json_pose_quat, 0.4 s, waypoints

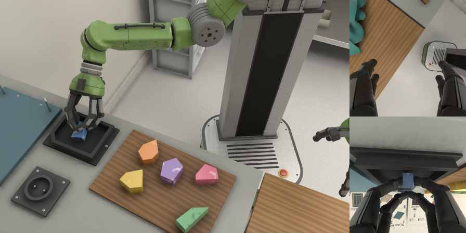R 309 -660 49, 68 -27 -68, 36 93 0, 16, tips 18 -15 146, 18 18 146, -18 6 146, -18 -4 146. L 512 -16 127, 1 -16 -99, -99 -10 1, 126, tips 18 74 147, 18 -74 147, -18 -74 147, -18 74 147. Base. Camera 919 -422 852, -62 3 -79, 6 100 0
{"right": {"position": [0.309, -0.660, 0.049], "rotation": [0.391, 0.169, 0.902, -0.074], "gripper": 0.016, "thumb": [0.018, -0.015, 0.146], "index": [0.018, 0.018, 0.146], "middle": [-0.018, 0.006, 0.146], "ring": [-0.018, -0.004, 0.146]}, "left": {"position": [0.512, -0.016, 0.127], "rotation": [0.057, 0.740, -0.668, 0.056], "gripper": 0.126, "thumb": [0.018, 0.074, 0.147], "index": [0.018, -0.074, 0.147], "middle": [-0.018, -0.074, 0.147], "ring": [-0.018, 0.074, 0.147]}, "base": [0.000, 0.000, 0.000]}

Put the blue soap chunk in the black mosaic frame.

{"right": {"position": [0.307, -0.660, 0.045], "rotation": [0.391, 0.170, 0.902, -0.073], "gripper": 0.000, "thumb": [0.018, 0.002, 0.138], "index": [0.018, -0.007, 0.134], "middle": [-0.018, -0.020, 0.131], "ring": [-0.018, 0.024, 0.130]}}
